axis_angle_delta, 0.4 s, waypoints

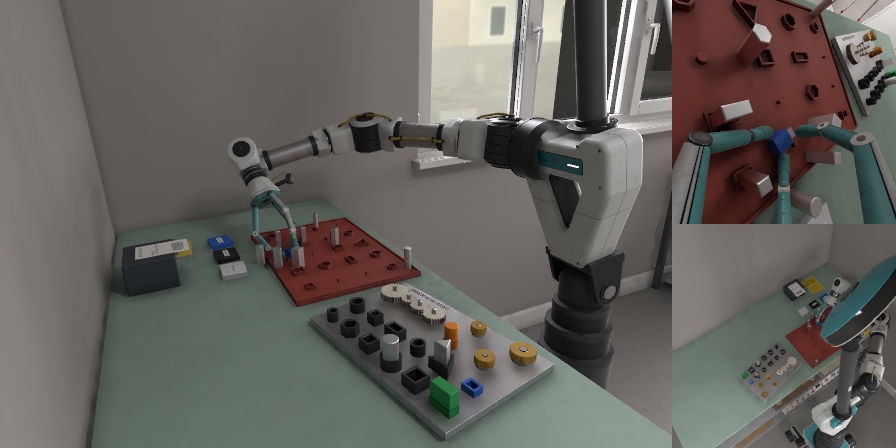R 614 -317 867, -23 67 -71, 70 62 36, 33, tips 0 -23 199, 20 11 199, -20 11 199. Base. Camera 806 703 1301, -28 -90 -34, -95 31 -5

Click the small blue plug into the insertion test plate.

position: 0.0 0.0 -0.1; gripper: 2.3; thumb: 0.0 0.4 0.0; index: -0.5 -0.2 0.0; middle: 0.4 -0.2 0.0
base: 0.0 0.0 0.0
